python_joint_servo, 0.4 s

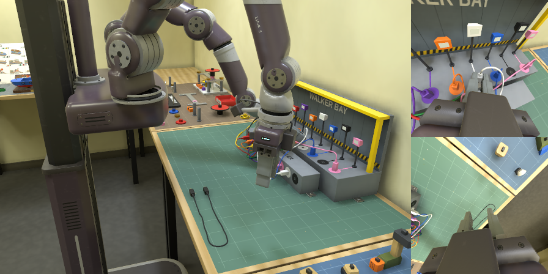R joints 43 30 18 113 0 23 1, 301 -413 179, -5 4 -100, -69 -72 0, 36. L joints -31 47 57 51 8 -30 -4, 583 -103 114, 75 -36 -56, -43 -90 0, 12. Torso joints 785. Base. Camera -2 -980 531, 26 89 -38, 96 -28 -1
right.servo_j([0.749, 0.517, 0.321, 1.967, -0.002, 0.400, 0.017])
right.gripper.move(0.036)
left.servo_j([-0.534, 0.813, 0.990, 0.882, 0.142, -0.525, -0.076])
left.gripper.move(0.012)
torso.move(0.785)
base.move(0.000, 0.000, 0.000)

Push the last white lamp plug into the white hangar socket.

right.servo_j([0.748, 0.518, 0.321, 1.966, -0.003, 0.401, 0.018])
left.servo_j([-0.533, 0.853, 0.980, 0.859, 0.135, -0.528, -0.072])
left.gripper.move(0.000)
